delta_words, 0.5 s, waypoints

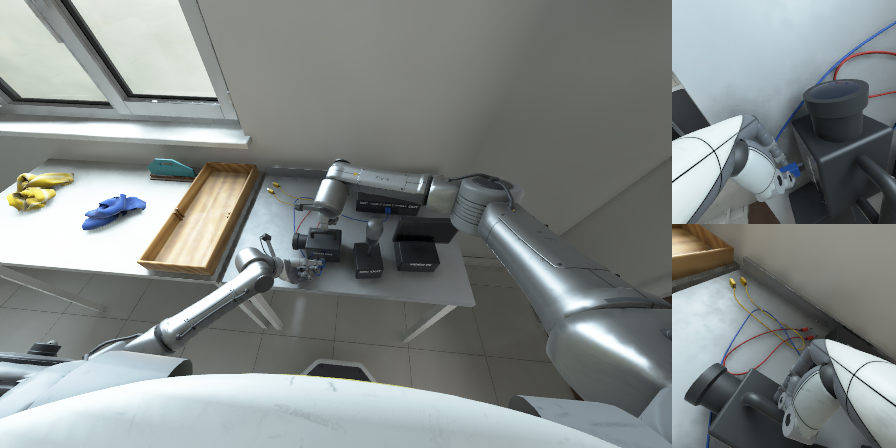R -37 639 463, -9 97 -22, 10 23 97, 0, tips 23 48 86, 19 47 133, 6 47 80, -11 44 71. L -57 698 356, 96 13 23, 14 -99 -1, 0, tips 17 -41 134, 17 -62 135, 7 -49 67, -11 -46 60. Base. Head 5 52. Camera 741, 0 79 61, 100 0 0

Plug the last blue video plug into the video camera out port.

R right 1 down 16 near 5 tipaway 1 tipright 1 open 2t498491505i494534506m500500500r500499500 L right 1 down 1 away 10 tipaway 0t502471487i506530485m500500500r500500500 B500500500
